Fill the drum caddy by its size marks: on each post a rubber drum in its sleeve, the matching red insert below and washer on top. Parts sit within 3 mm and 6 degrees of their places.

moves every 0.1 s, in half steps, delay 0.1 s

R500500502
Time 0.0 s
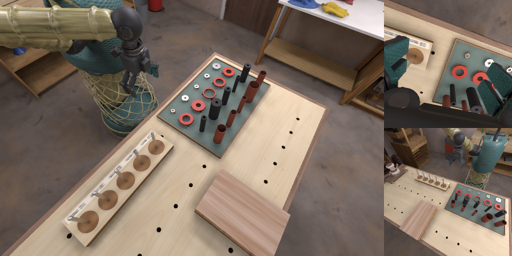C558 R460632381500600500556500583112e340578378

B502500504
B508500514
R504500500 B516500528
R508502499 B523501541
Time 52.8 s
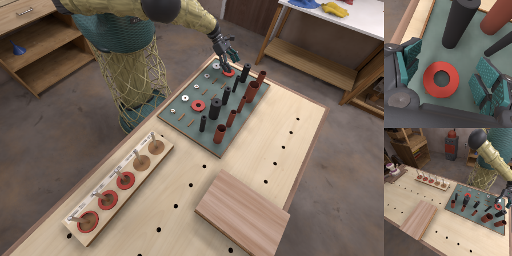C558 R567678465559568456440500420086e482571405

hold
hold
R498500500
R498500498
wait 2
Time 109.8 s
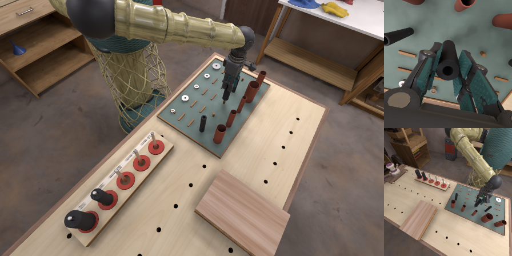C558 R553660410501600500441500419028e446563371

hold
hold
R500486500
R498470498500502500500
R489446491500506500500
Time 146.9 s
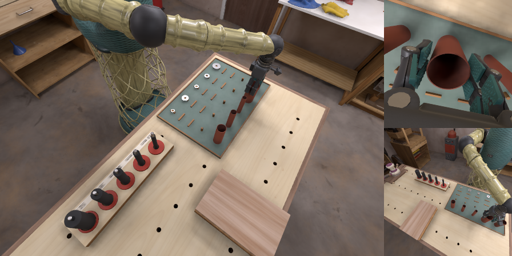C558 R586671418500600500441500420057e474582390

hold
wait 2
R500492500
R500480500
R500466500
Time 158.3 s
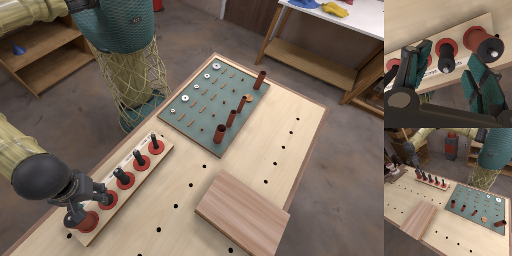C558 R434649282500600499404499472059e339574353

R591504563500484498500e547492489
R593504564500484498500e551490490
R591504565502484500500e557492490
R589504561502486500500e559490492
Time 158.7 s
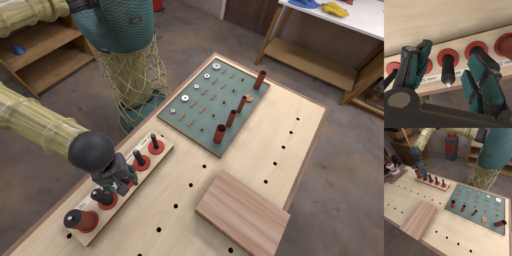C558 R455651296500600499408500460059e350571350

R589506561500486500500e560490494
R589504563500484498500e564494493
R589504563500484498500e566494495
R589504563500486500500e568496497
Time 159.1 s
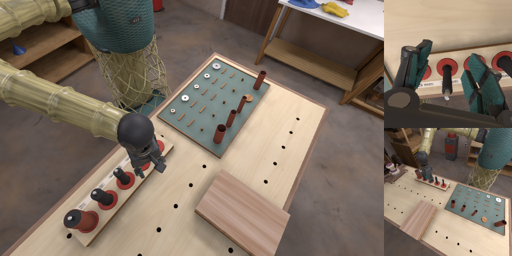C558 R474652309500600500414500450059e364569349

R591504563500484500500e572498498
R589506561502484500500e572500500
R589504563502486498500e575500502
R589504563500486498500e577498506
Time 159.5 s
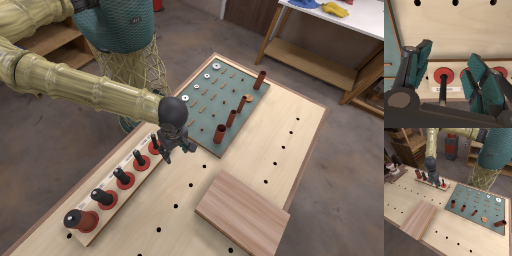C558 R494653323499600500420499440059e380569348

R587504561500484500500e579498510
R587504561500484500500e580500512
R589504563500484498500e580502514
R589506563500484498500e582508515
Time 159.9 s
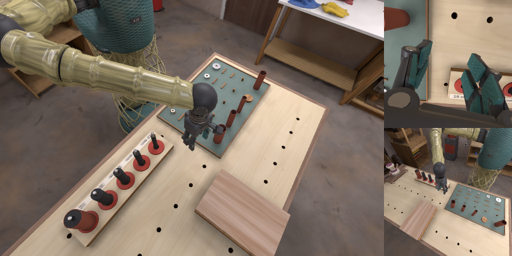C558 R514654336499600500428499431059e398568350

R587506561500486500500e581508520
R583508558500486500500e579510522
R570512549500486498500e564510519
R544518532500490498500e543514511
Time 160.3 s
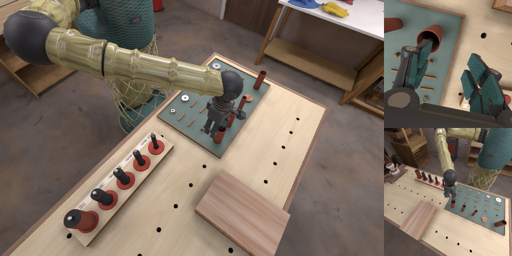C558 R533656350499600500436499423059e417570355

R520520514500494498500
R504514504
hold
hold
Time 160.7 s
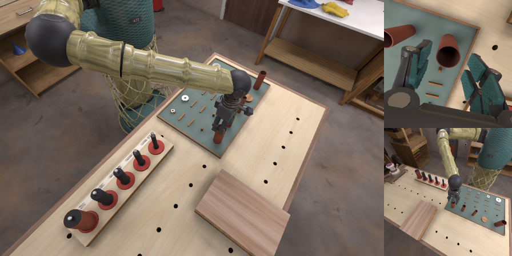C558 R540660354500600500441500420059e423573356

hold
hold
hold
R498500496
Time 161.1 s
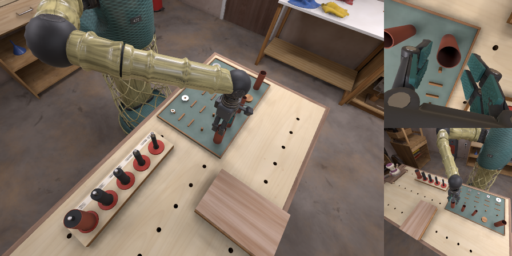C558 R540660354500600500441500420059e423573356

hold
R500500498
hold
hold
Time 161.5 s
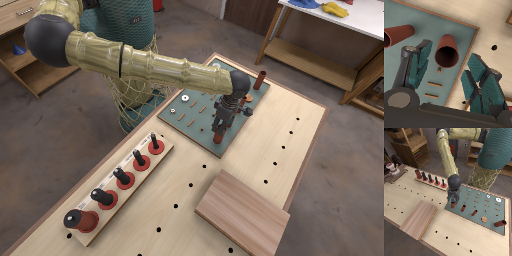C558 R539660354500600500441500420059e423573356

R500510502
R502524502
R504542502
R502550502498500500487e510528497
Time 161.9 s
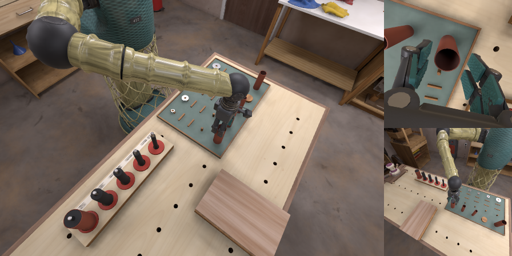C558 R540663354500600500441500420059e423574356

R500542502
R498526502500500500500
hold
R500502500
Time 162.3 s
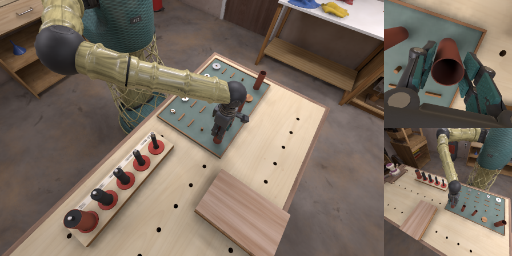C558 R540672354500600500440500420046e425578356

hold
hold
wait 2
R500498502500500500492
hold
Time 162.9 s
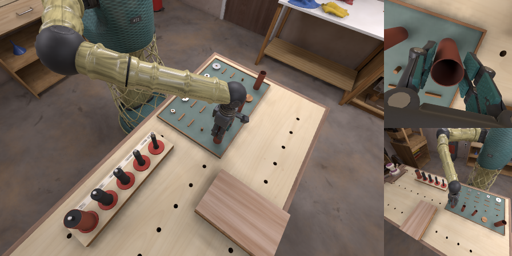C558 R540672354500600500440500420046e425579356

hold
R500500500
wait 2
R500492500
R500480500
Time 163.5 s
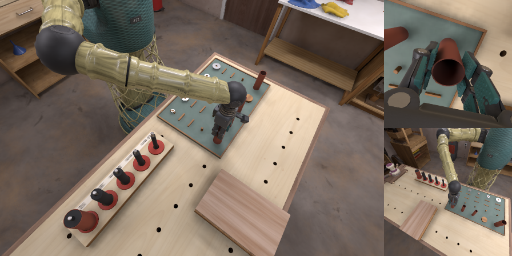C558 R540671354500600500440500420039e425579356

R500466502
R500460502
R500464500
R502472500e496492500
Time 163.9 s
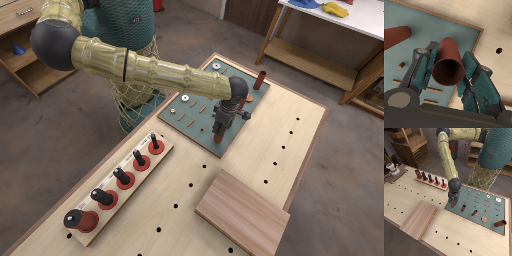C558 R540665354500600500440500420039e424575356

R502486500
R500496500
hold
hold
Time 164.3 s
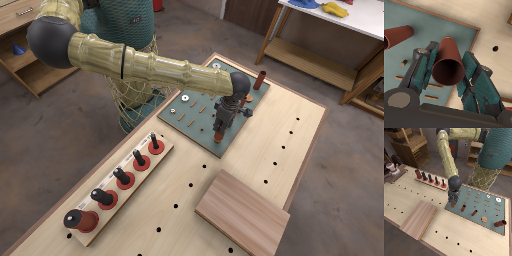C558 R540661354500600500440500420039e423574356

hold
R491496495
R478492486500502500500
R455484475500506500500
R436478463500508500500e434488481
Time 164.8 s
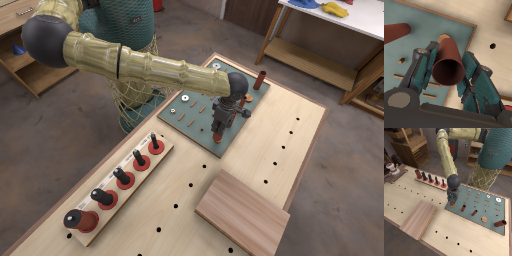C558 R536660352500600500439500420039e421573356

R425474456500510500500e423488480
R416474449500510500500e418482483
R416470449500510500500e416484485
R414470449500512502500e416490487
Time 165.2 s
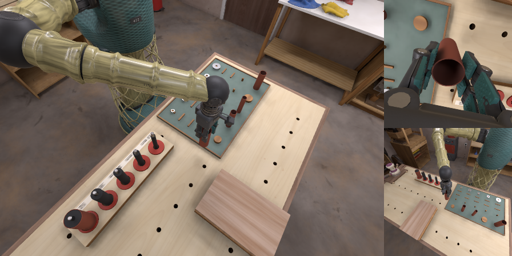C558 R519655341501600499434500425039e405569351

R414470449500512502500
R414470447500512502500
R414470449500510502500e419490497
R414472449500510502500e421496498
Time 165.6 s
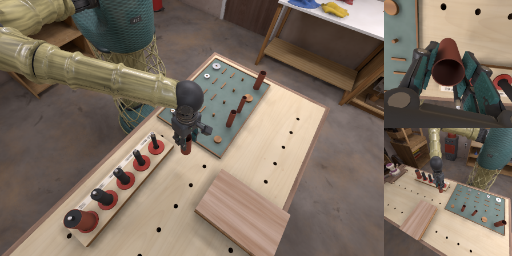C558 R500648330500600499427500431039e386566349

R414472449500512502500e424494502
R416470449500512500500e426496504
R416468449500510500500e426498506
R416470451500510502500e432498507
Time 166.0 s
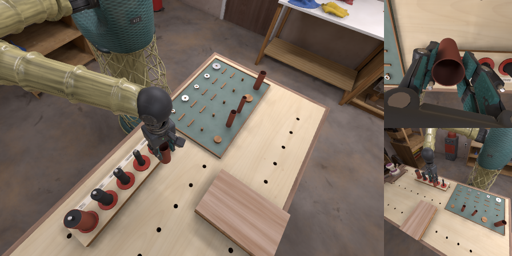C558 R481642318500600499422500438039e368565350

R418470450500512502500e435500509
R416472449500512502500e437504509
R414472449500510502500
R416470451500510500500
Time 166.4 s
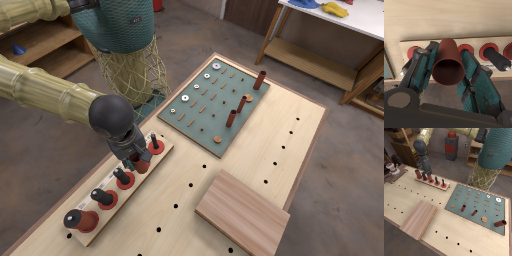C558 R462636306500600500417500445039e353566351

R416470451500512500500
R418470450500512502500e449504513
R416472449500510502500e453510511
R418476450498510502500e455508513
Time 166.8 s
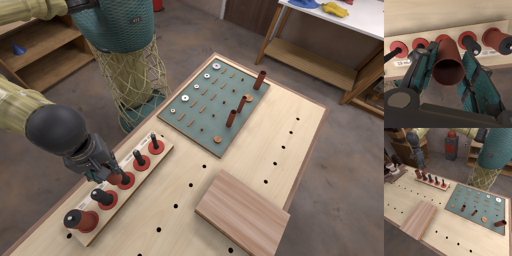C558 R443629295500600500412500452039e340566354

R433494461498510502500e465510510
R451512471500510502500
R472520485500508502500
R489520495
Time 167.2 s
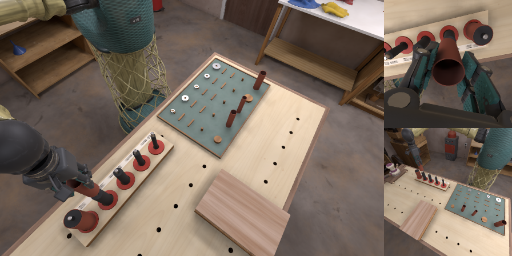C558 R429629286500600500409500459039e332568356

R498512500
R500506502
hold
R504500502
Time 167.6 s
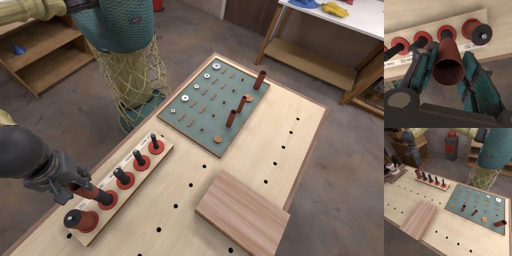C558 R428632286499600500409499460039e331569356

R504498502
hold
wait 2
R502498504
hold
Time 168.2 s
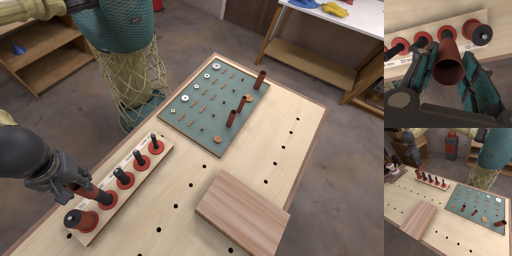C558 R428632286499600500409499460039e331569356

R500498504
hold
hold
R502498502
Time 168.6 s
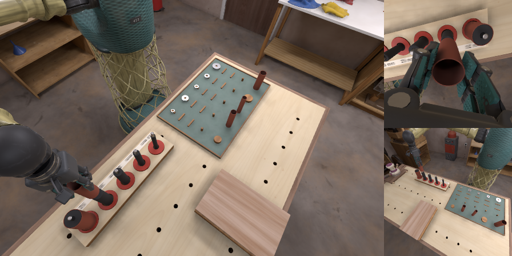C558 R428632286499600500409499459039e331569356

R502502502
R502510502500502498500
R500520502
R500530502
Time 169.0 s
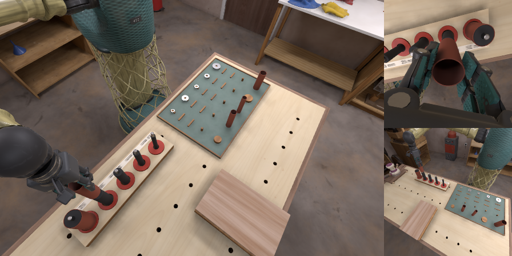C558 R429633286500600500408500460039e331570356

R500528502
R500518502
R500512502
R500510502
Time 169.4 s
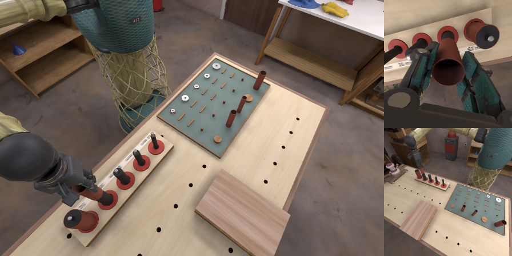C558 R428639286500600500408500460039e331571356

R502506502
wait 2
R500498502
hold
R500506502
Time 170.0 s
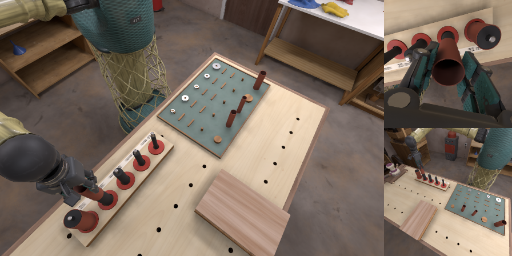C558 R428640287500600500408500460039e331572356

R500516502
R500536502e500518496
R502560502e501526494
R500576502e501526494
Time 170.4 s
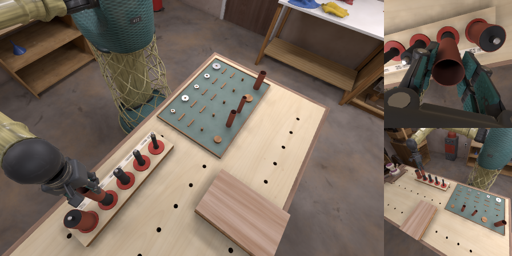C558 R428647287500600500408500460039e331573355

R500580502e503524494
R500568502e505522493
R500550502e504518496
R498534502
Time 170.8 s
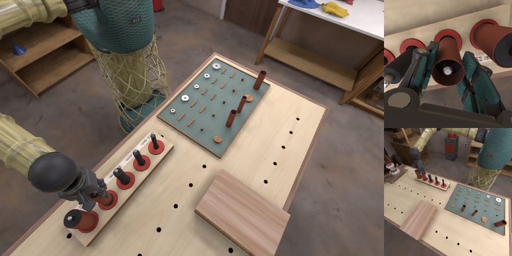C558 R428663286500600500408500460039e332579354

R498522502
R498514502
R498506502
hold
